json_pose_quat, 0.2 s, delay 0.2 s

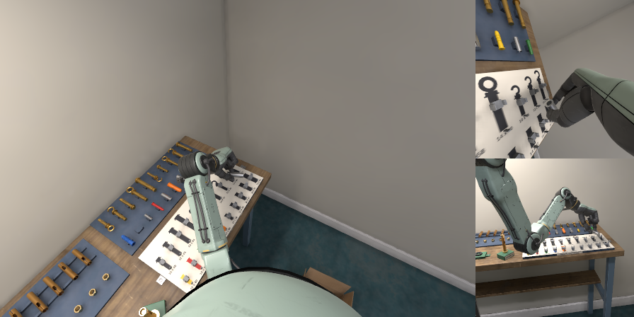R 608 190 88, 14 -45 -88, 97 22 5, 4, tips 20 40 148, 21 73 150, 8 53 76, -13 51 67. Base. Camera 105 21 790, 63 18 -76, 27 -96 0
{"arm": {"position": [0.608, 0.190, 0.088], "rotation": [0.204, 0.610, 0.754, -0.133], "gripper": 0.004, "thumb": [0.020, 0.040, 0.148], "index": [0.021, 0.073, 0.150], "middle": [0.008, 0.053, 0.076], "ring": [-0.013, 0.051, 0.067]}, "base": [0.000, 0.000, 0.000]}

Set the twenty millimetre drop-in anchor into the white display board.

{"arm": {"position": [0.656, 0.149, 0.071], "rotation": [0.173, 0.759, 0.603, -0.177], "gripper": 0.000, "thumb": [0.021, 0.055, 0.144], "index": [0.023, 0.058, 0.145]}}
